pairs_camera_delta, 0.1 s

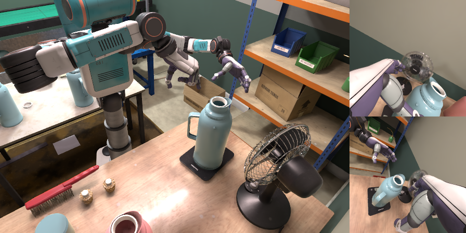R 32 -101 762, -4 74 67, 100 5 0, 50, tips 15 0 122, 15 95 121, 6 36 87, -9 31 78, -18 32 70. L 223 -131 945, -40 84 -37, -91 -30 29, 93, tips 15 22 116, 21 -115 112, 4 -117 116, -12 -117 112, -29 -113 90. Camera 881, 3 -74 -67

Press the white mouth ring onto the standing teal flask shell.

done
